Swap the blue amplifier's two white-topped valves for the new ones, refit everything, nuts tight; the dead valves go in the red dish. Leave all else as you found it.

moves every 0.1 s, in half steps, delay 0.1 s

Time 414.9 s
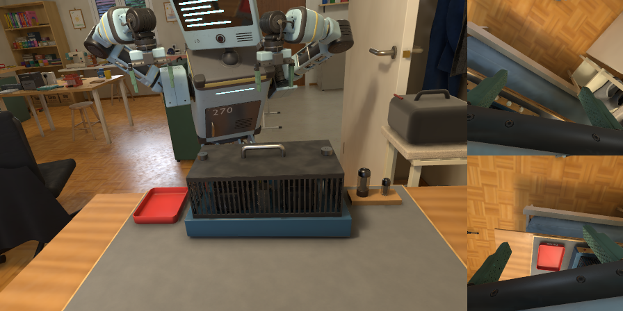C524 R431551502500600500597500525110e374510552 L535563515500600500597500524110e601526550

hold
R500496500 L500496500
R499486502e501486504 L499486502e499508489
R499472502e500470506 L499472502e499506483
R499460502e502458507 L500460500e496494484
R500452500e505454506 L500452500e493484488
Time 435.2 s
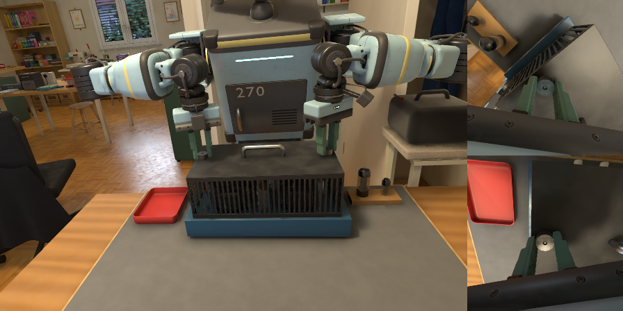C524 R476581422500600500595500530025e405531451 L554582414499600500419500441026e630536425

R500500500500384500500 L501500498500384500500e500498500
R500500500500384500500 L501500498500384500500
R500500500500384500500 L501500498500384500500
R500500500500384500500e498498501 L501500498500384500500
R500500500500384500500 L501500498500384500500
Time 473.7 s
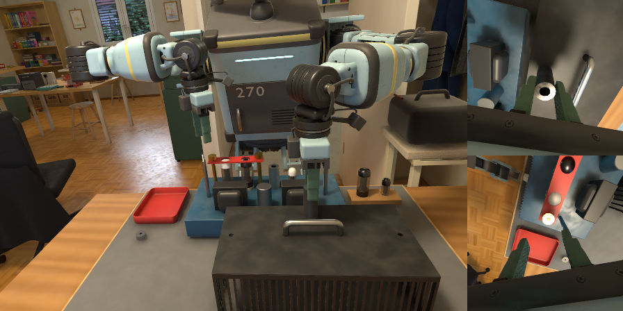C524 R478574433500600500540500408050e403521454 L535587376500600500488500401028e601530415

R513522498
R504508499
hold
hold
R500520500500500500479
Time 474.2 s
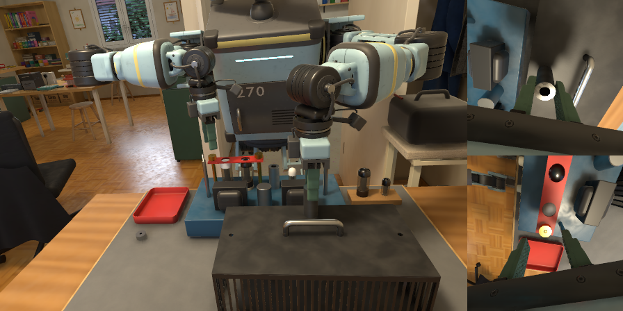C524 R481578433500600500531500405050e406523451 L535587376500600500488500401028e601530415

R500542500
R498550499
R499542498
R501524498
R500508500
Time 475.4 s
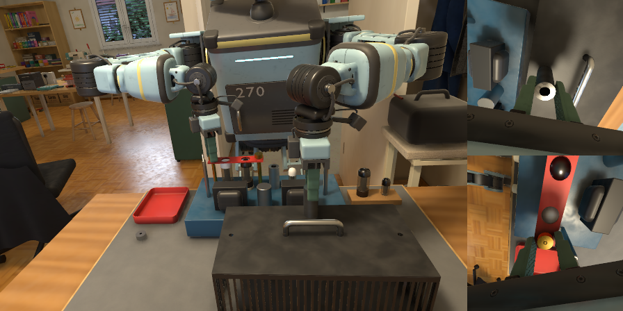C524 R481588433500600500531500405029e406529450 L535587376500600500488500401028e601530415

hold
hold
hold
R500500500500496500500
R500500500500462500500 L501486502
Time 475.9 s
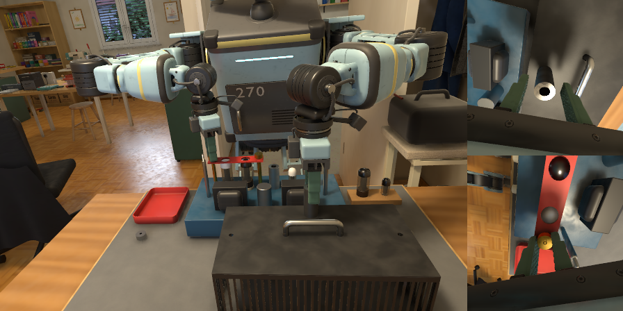C524 R481588433500600500530500405020e406528450 L535587376500600500488500401050e601530415

R500500500500416500500 L503468505
R500500500500390500500e500498500 L522458517500492500500
R500500500500384500500 L546458536500484500500
R500500500500384500500 L566472553500478500500
R500500500500386500500e500496500 L576496562502474501500
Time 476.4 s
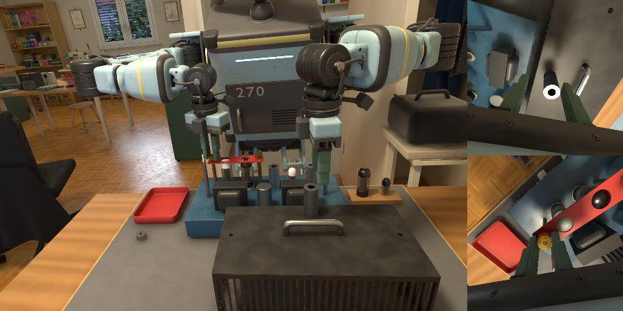C524 R481588433500600500591500458020e406529450 L542578381500600500496500400050e608526416

R500500500500384500500 L581518565502472501500
R500500500500384500500 L581528565502470501500
R499500502500384500500e500498500 L581532565502468499500e590510549
R499500502500386500500 L581532565501468498500e584508554
R499500502500386500500 L581534565500470500500e582512562
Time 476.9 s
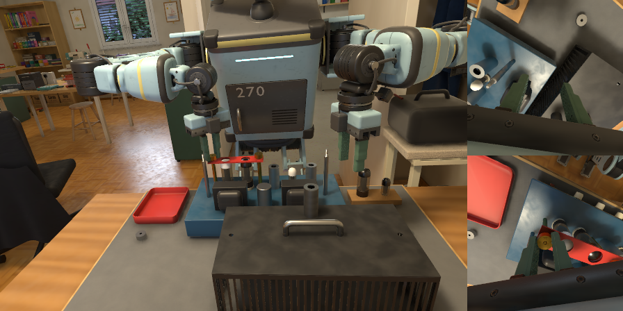C524 R481588433500600500580500560020e406528450 L564583398500600500523500403050e633528426

R500500500500384500500 L579534565502472501500
R500500500500384500500 L579532565502472501500
R498500499500384500500 L581534565500472500500
R498500499500386500500e500496500 L580534563501472498500
R498500499500384500500 L576536562502470499500
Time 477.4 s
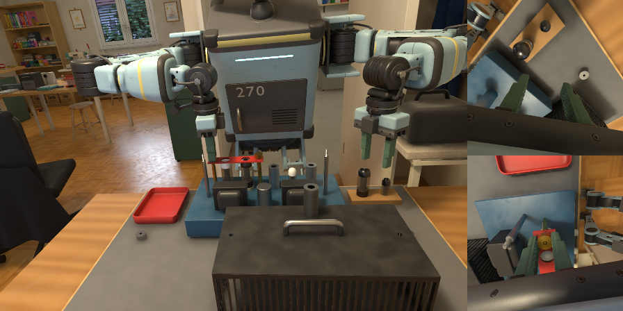C524 R481588433500600500487500599020e406528450 L586592415500600500548500412050e654532445

R498500499500384500500 L569536556502472501500
R498500499500384500500e498496501 L549536537500482500500
R498500499500384500500 L525534520
R500500500500384500500 L510522509
R500500500500386500500e500498500
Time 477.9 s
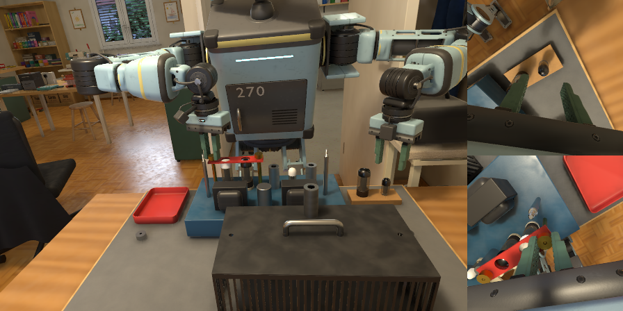C524 R481588433499600500407499536020e406528450 L599601425500600500562500422050e665534463

R500500500500384500500
R500500500501384498500
R500500500501386498500e495498503
R500500500500384500500
R500500500500412500500
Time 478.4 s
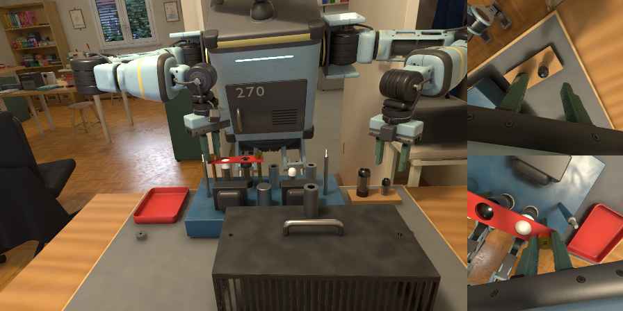C524 R481588433500600500423500436020e406527450 L599602426500600500562500421050e665534463

R500500500500458500500
hold
hold
R500500500500510500510
R500500500500526500509
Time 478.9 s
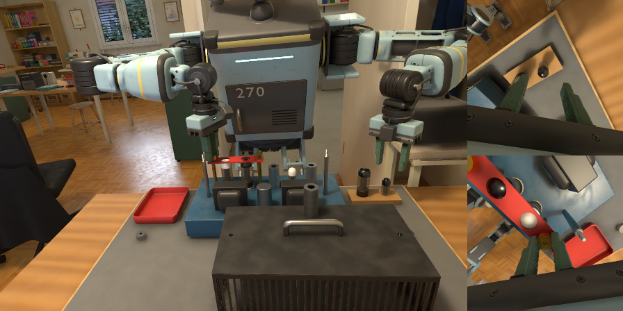C524 R481588433500600500444500417021e406528450 L599601425500600500562500421050e665535463

R500500500500562500500e500496500
R500500500500598500500
R500500500500616500500
R500502500500618500500e500500500
R500500500500620500500
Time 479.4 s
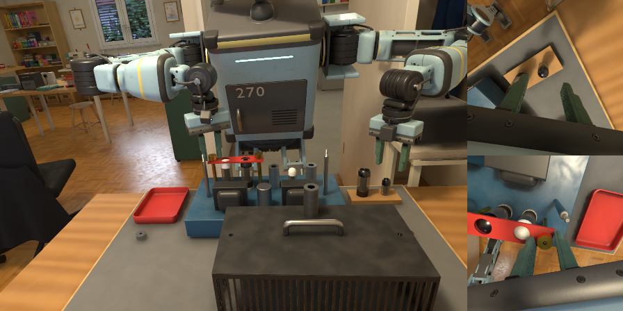C524 R481588433500600500402500478029e406528450 L599601425500600500562500421050e665534463

R500500500500620500500
R500500500500618500500e500500500
R500500500500620500500
R500500500500620500500
R500500500502620501500e498498499
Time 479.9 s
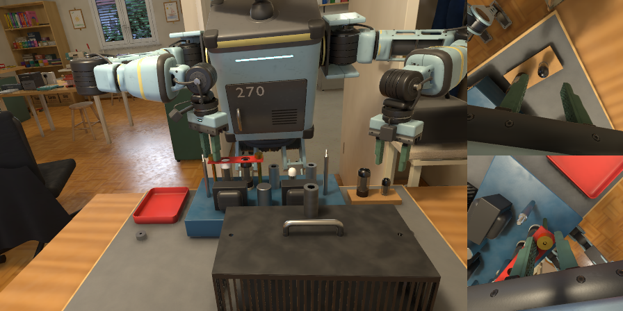C524 R481588433500600500437500577029e406528450 L599601425500600500562500421050e665534463

R500500500500620500500
R500500500500618500500
R500500500500618500500e500500500
R500500500500620500500
R500500500500620500500
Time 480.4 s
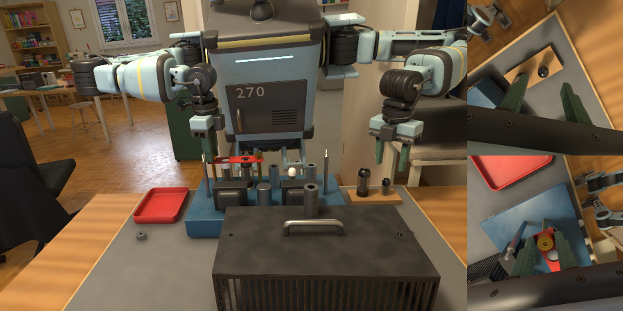C524 R481588433500600500541500591029e406528450 L599601425500600500562500421050e665535463

R500500500500618500500e500498500
R500500500500620500500
R502500501500620500500
R500500500501620498500e499500502
R501498498501620498500
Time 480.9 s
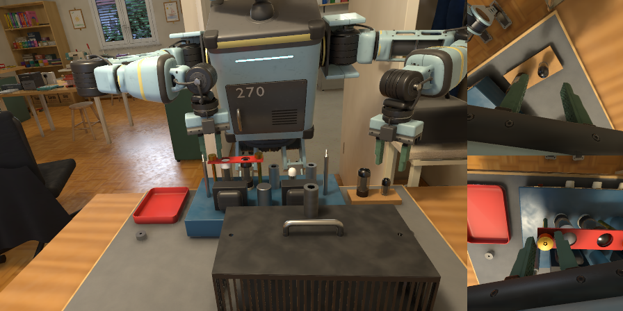C524 R481588433500600500600500505029e406529450 L599601425500600500562500421050e665534463

R500500500500620500500
R500502500502618501500e502500499
R500500500500618500500
R500500500500610500500
R500500500500572500500
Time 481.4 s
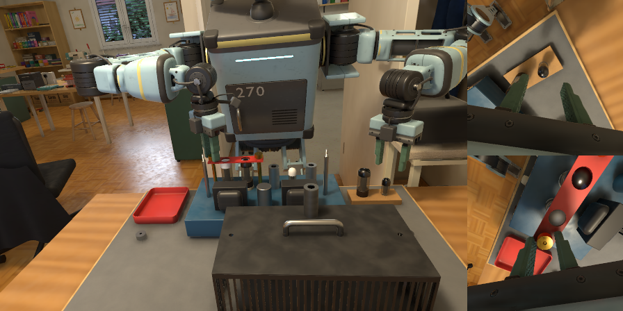C524 R481588433500600500550500413029e406528450 L599601425500600500562500421050e665534463

hold
R500500500500504500500
hold
R499500502500492500471
R500500500500452500500e500494500
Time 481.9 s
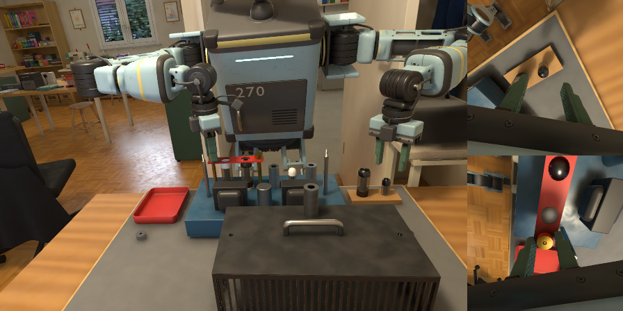C524 R481588433500600500531500405027e406529450 L599601425500600500562500421050e665534463

R500500500500410500500
R500500500500388500500
R500500500500384500500e500496500
R500500500500384500500
R500500500500386500500
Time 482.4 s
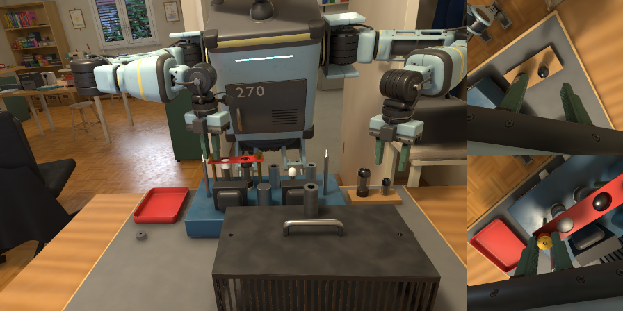C524 R481588433500600500592500462021e406528450 L599601425500600500562500421050e665534463

R500500500500384500500
R500500500500384500500e498496499
R500500500500384500500
R500500500500384500500
R500500500500384500500e500496500
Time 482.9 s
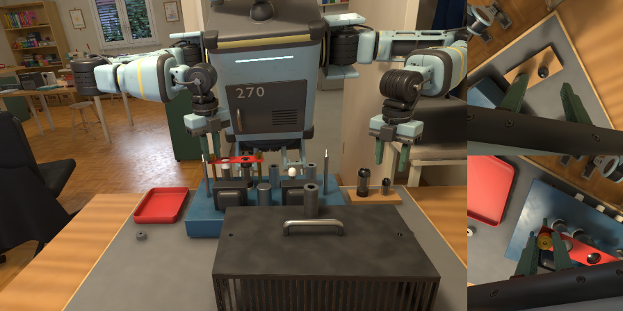C524 R481588433500600500578500563021e406528450 L599601425500600500562500421050e665535463

R500500500500384500500
R500500500500386500500
R500500500500384500500e500498500
R500500500500384500500
R498500499500384500500
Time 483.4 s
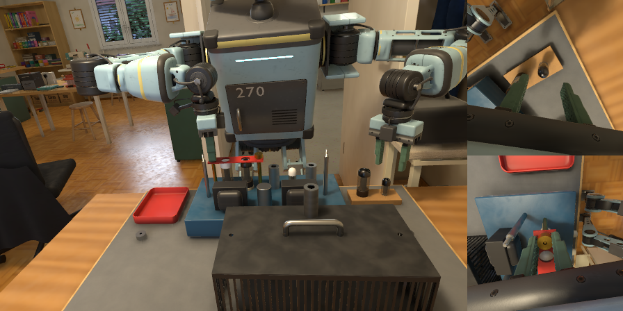C524 R481588433500600500483500598021e406528450 L599601425500600500562500421050e665534463

R498500499500384500500e498498501
R498500499500386500500
R500500500500384500500
R500500500500384500500e500498500
R500500500500384500500
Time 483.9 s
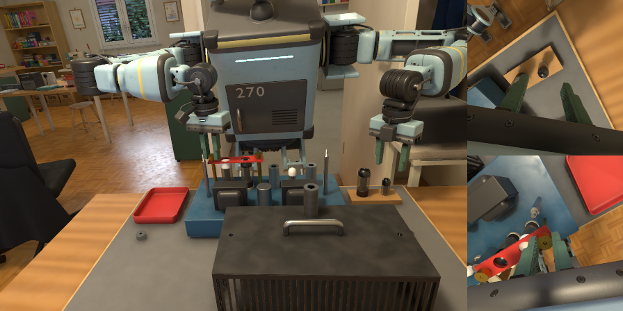C524 R481588433500600500405500532021e406528450 L599601425500600500562500421050e665534463

R500500500500384500500
R500500500500386500500e500496500
R500500500500384500500
R500500500500388500500
R500500500501422498500
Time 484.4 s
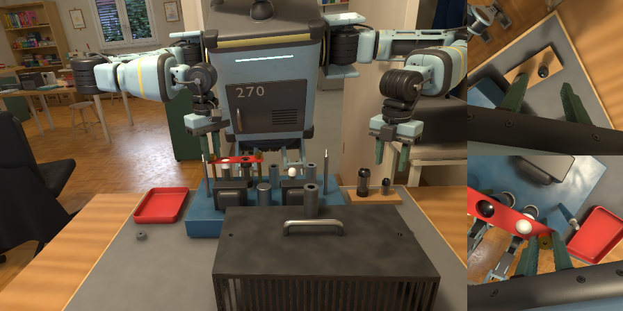C524 R481588433499600500426500433021e406527450 L599601425500600500562500421050e665534463

R500500500501468498500
hold
hold
R500500500500510500510
R500500500500524500508
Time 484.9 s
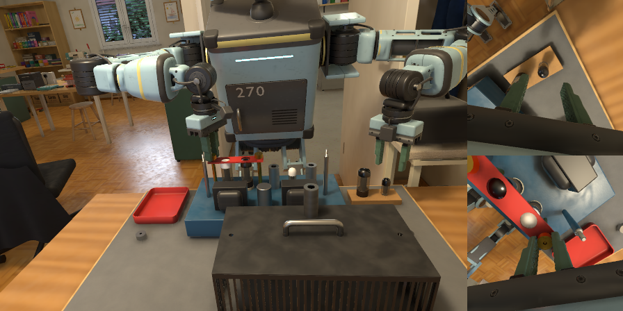C524 R481588433500600500444500417022e406528450 L599601425500600500562500421050e665534463

R500500500500562500500e502494499
R500500500500598500500
R500500500500614500500
R500500500500618500500e502498499
R500500500502620501500
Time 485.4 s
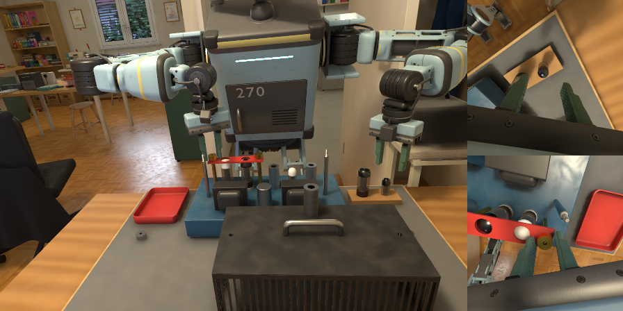C524 R481588433500600500402500478029e406528450 L599601425500600500562500421050e665534463

R500500500502620501500
R500500500500620500500e500500500
R500500500500618500500
R500500500500620500500
R500502500500620500500e500500500
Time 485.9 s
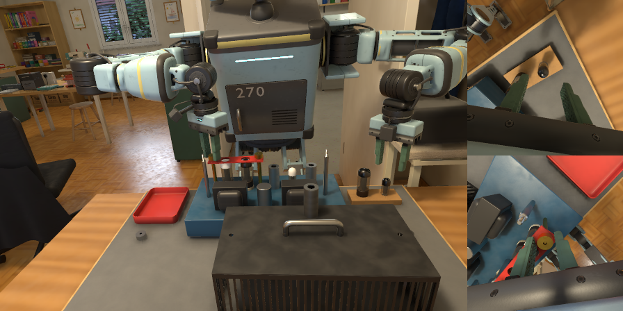C524 R481588433500600500437500577029e406528450 L599601425500600500562500421050e665534463

R500500500500620500500
R500498500502620501500
R500500500502620501500e502498499
R500500500500620500500
R500500500500620500500
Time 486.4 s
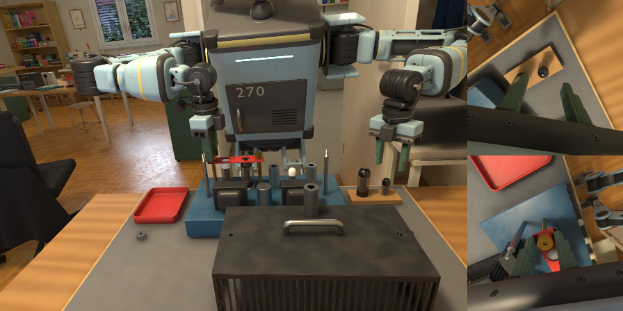C524 R481588433500600500540500591029e406528450 L599601425500600500562500421050e665534463

R500500500500620500500e500500500
R500500500500620500500
R500500500500618500500
R500500500500620500500e500498500
R500500500500620500500
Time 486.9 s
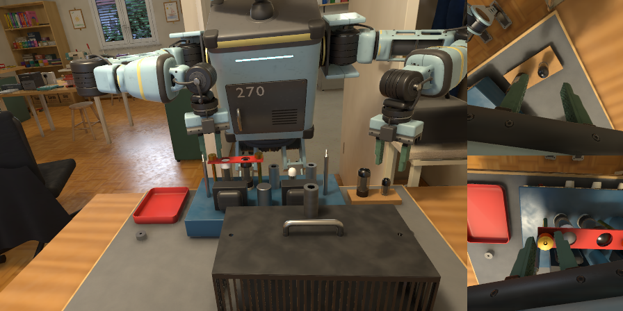C524 R481588433500600500600500505029e406529450 L599601425500600500562500421050e665534463

R500500500500618500500
R500500500500620500500e502500499
R500500500501620498500
R500500500501612498500
R500500500500570500500
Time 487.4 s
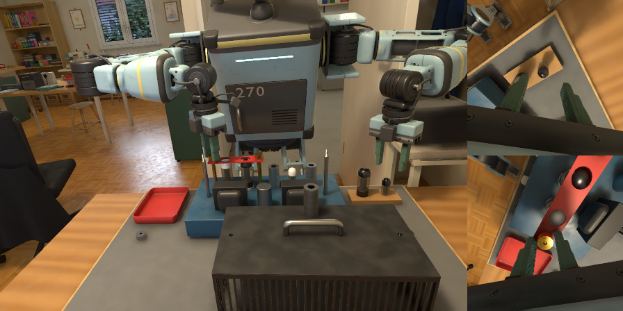C524 R481588433501600500550500413029e406528450 L599601425500600500562500421050e665534463

hold
R502500501500504500500
hold
hold
R500500500500452500471e500492500
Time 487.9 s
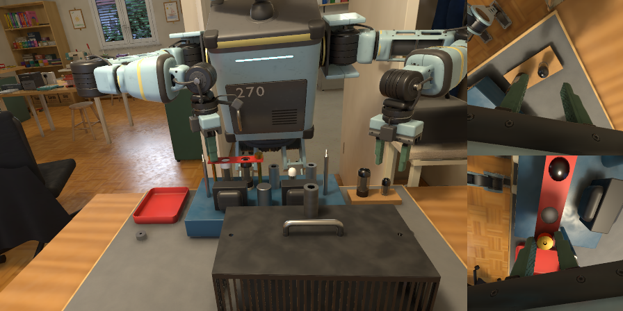C524 R481588433500600500530500405029e406529450 L599601425500600500562500421050e665534463

R500500500500404500500
R500500500500386500500
R500500500500384500500e500498500
R500500500500384500500
R500500500500386500500
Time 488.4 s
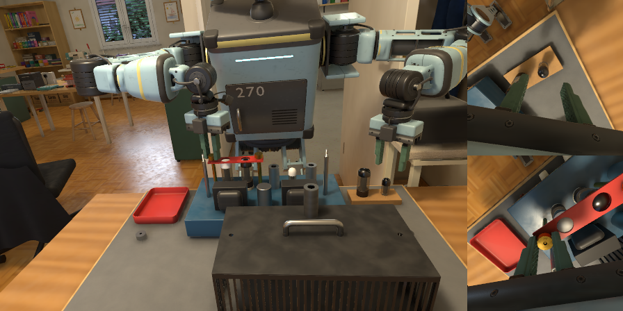C524 R481588433500600500593500462022e406528450 L599601425500600500562500421050e665534463

R500500500500384500500e498498499
R500500500500384500500
R500500500500384500500
R500500500500386500500e500496500
R500500500498386499500
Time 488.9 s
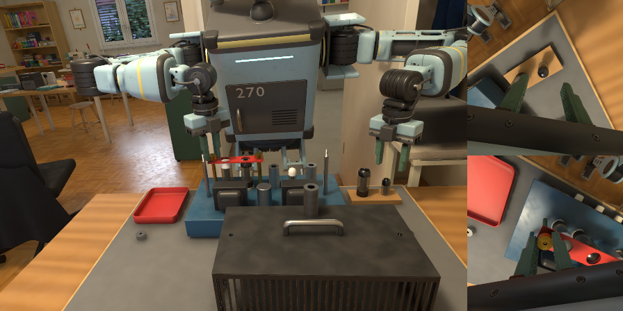C524 R481588433500600501578500563022e406528450 L599601425500600500562500421050e665535463

R500500500500384500500
R500500500500384500500
R500500500500384500500e502496499
R500500500500384500500
R500500500500386500500
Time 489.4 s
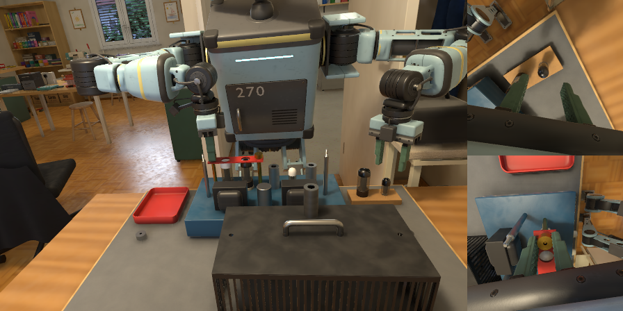C524 R481588433499600500482500598022e406528450 L599601425500600500562500421050e665534463

R500500500500386500500e500498500
R500500500501384498500
R500500500501384498500
R500500500500384500500e500496500
R500500500500384500500
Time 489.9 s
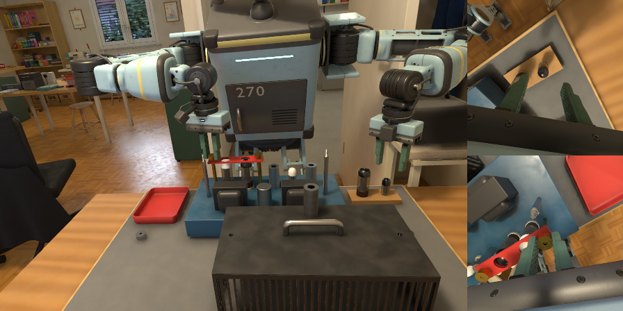C524 R481588433500600500405500532022e406528450 L599601425500600500562500421050e665534463

R500500500500384500500
R500500500500386500500e496498501
R500500500500384500500
R500500500501388498500
R500500500501424498500
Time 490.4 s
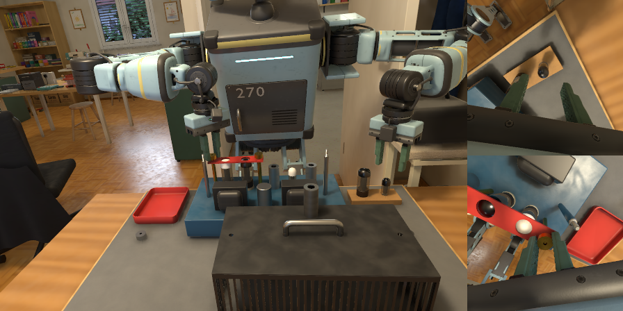C524 R481588433499600500426500433022e406527450 L599601425500600500562500421050e665535463

R500500500500468500500
hold
hold
R500500500500508500510
R500500500500524500507e498494501
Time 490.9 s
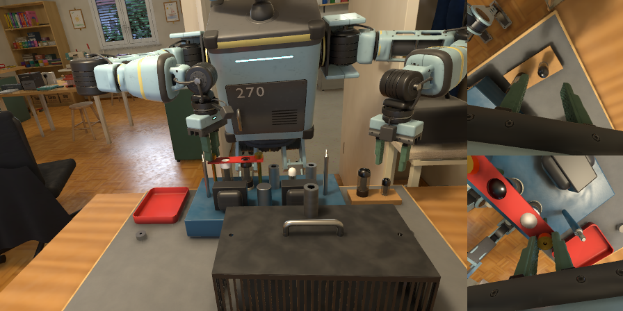C524 R481588433500600500444500417022e406528450 L599601425500600500562500421050e665535463

R500500500500562500500
R500500500500598500500
R500502500500616500500e500500500
R498500499500620500500
R500498500500620500500
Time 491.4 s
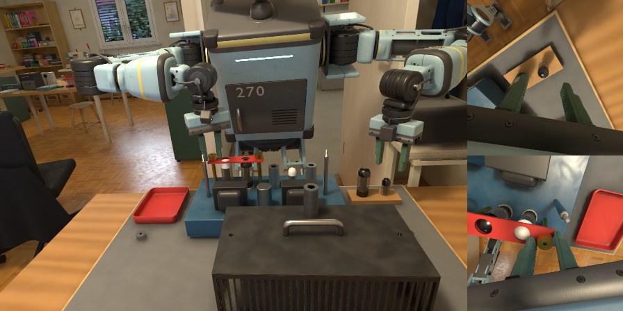C524 R481588433500600500402500478029e406528450 L599601425500600500562500421050e665534463

R499500502500620500500e500498500
R500500500500620500500
R500500500500618500500
R500500500500620500500e502500499
R500500500500620500500
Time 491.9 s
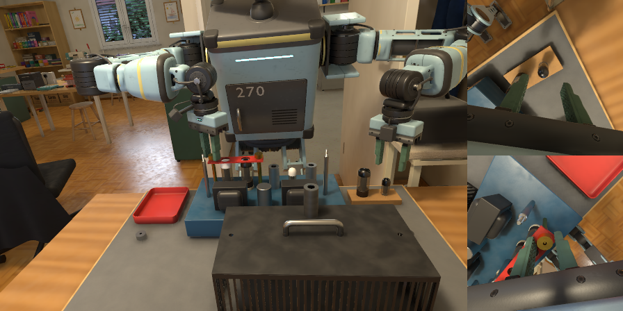C524 R481588433500600500437500577029e406528450 L599601425500600500562500421050e665534463

R500500500500618500500
R500500500502620501500e502498499
R500500500500620500500
R500500500500620500500
R500500500500620500500e500500500
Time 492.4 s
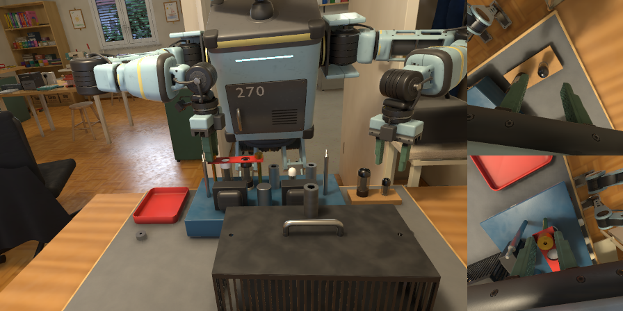C524 R481588433500600500540500592029e406528450 L599601425500600500562500421050e665534463

R500500500500620500500
R500500500500618500500
R500500500501618498500e499498502
R500500500501620498500
R500500500500620500500
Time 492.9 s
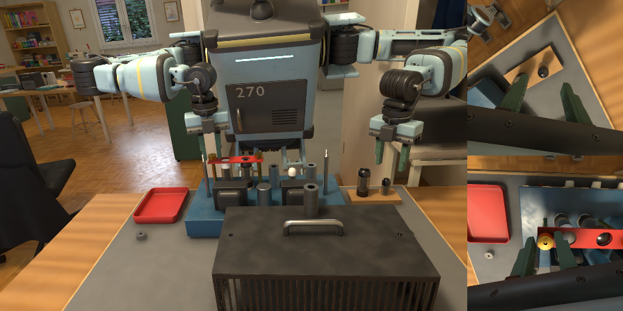C524 R481588433500600500600500505029e406528450 L599601425500600500562500421050e665534463

R500500500500620500500e502500499
R502500501500620500500
R500500500500620500500
R500500500500612500500e500498500
R500500500500572500500
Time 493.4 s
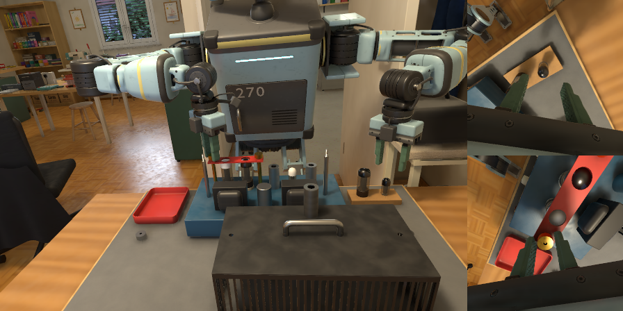C524 R481588433500600500550500413029e406529450 L599601425500600500562500421050e665535463

hold
R500500500
hold
R500500500500492500471
R500500500500452500500
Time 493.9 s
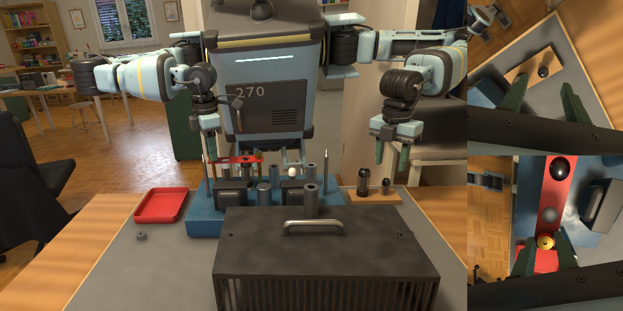C524 R481588433500600500531500405029e406528450 L599601425500600500562500421050e665534463

R500500500500410500500
R500500500500390500500e500498500
R500500500500386500500
R500500500500384500500
R500500500500384500500e500496500
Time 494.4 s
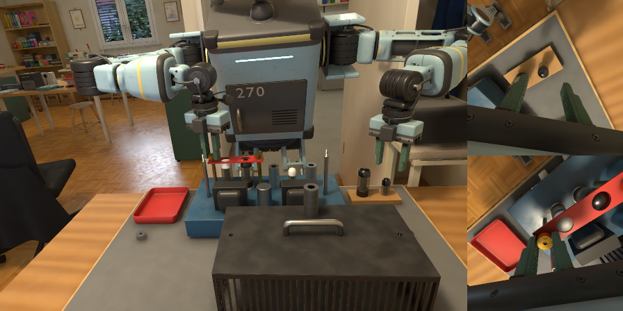C524 R481588433500600500592500462021e406528450 L599601425500600500562500421050e665535463

R500500500500386500500
R500500500500384500500
R500500500500382500500
R500500500500384500500e500496500
R500500500500384500500
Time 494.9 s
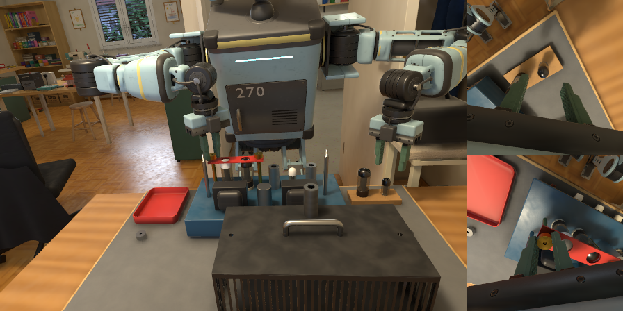C524 R481588433500600500578500563021e406528450 L599601425500600500562500421050e665534463

R500500500500384500500
R500500500500384500500e502498499
R500500500500384500500
R500500500500384500500
R500500500500386500500e500498500
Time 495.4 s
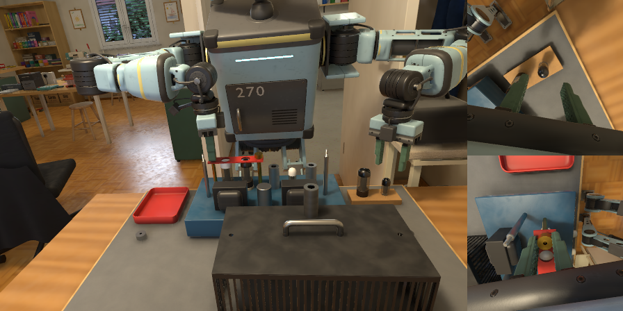C524 R481588433500600500483500599021e406528450 L599601425500600500562500421050e665534463

R500500500500384500500
R500500500500384500500
R500500500500384500500e496498501
R500500500500384500500
R500500500500384500500
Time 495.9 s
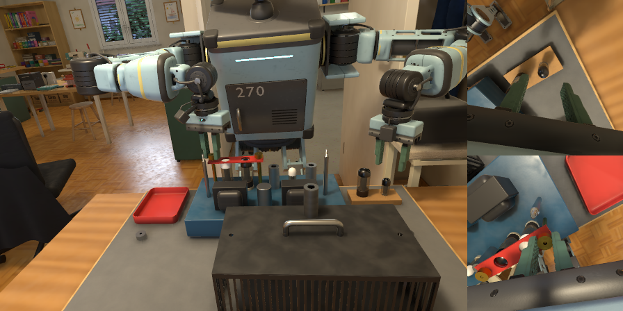C524 R481588433499600500405499532021e406528450 L599602425500600500562500421050e665534463

R500500500501384498500e499498502
R500500500501386498500
R500500500500386500500
R500500500500386500500e500498500
R500500500501420498500
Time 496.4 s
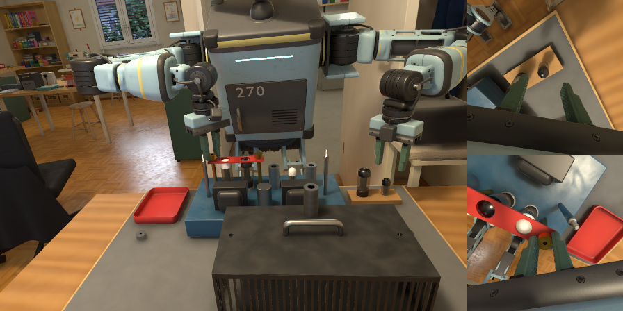C524 R481588433499600500425499433021e406528450 L599601425500600500562500421050e665534463

hold
R500500500500494500500
hold
R500500500500500500510
R500500500500508500508
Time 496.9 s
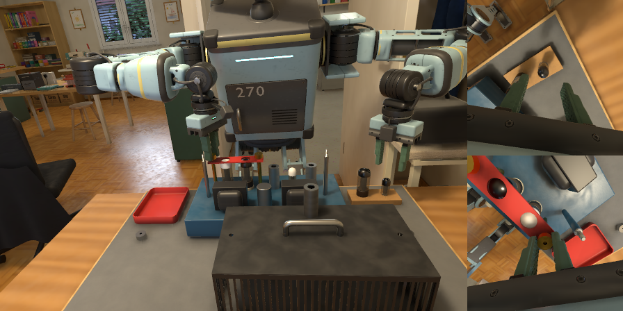C524 R481588433500600500444500417021e406527450 L599601425500600500562500421050e665534463

R500500500500518500500
R500500500500554500500
R500500500500592500500e502498499
R500500500500614500500
R500500500500618500500
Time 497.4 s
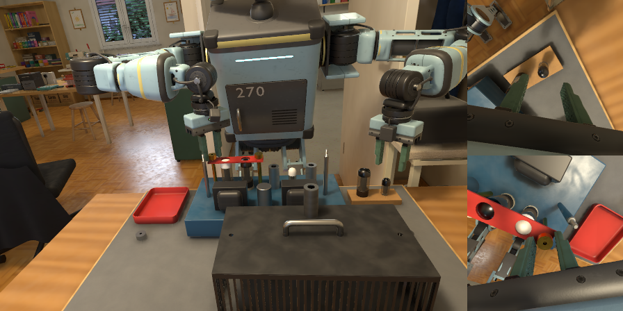C524 R481588433500600500412500453029e406527450 L599601425500600500562500421050e665534463

R500500500500620500500e500498500
R500500500500620500500
R500500500500620500500
R500500500500620500500e500500500
R500500500500620500500
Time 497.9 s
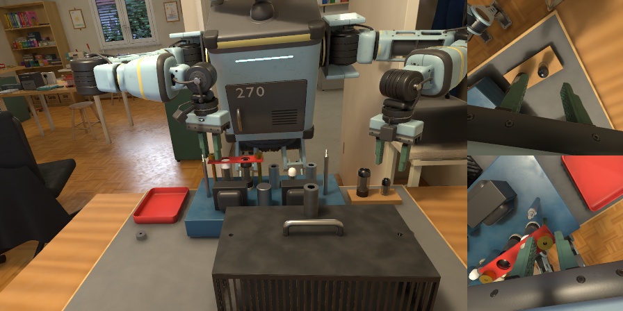C524 R481588433500600500418500558029e406528450 L599601425500600500562500421050e665534463

R500500500500620500500
R500500500502620501500e502498499
R500500500500620500500
R500500500500618500500
R499500502500620500500e500500500
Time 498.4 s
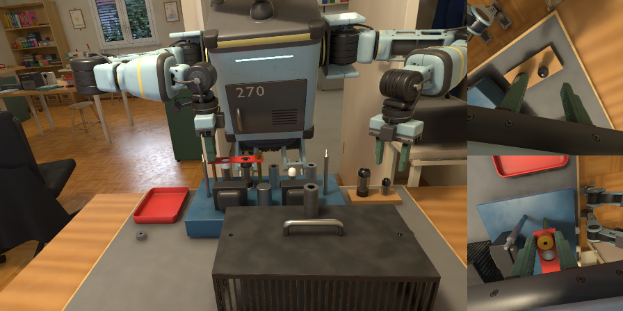C524 R481588433500600500515500599029e406527450 L599601425500600500562500421050e665534463

R500498500500620500500
R500500500500620500500
R500500500500620500500e500498500
R500500500500620500500
R500500500501620498500
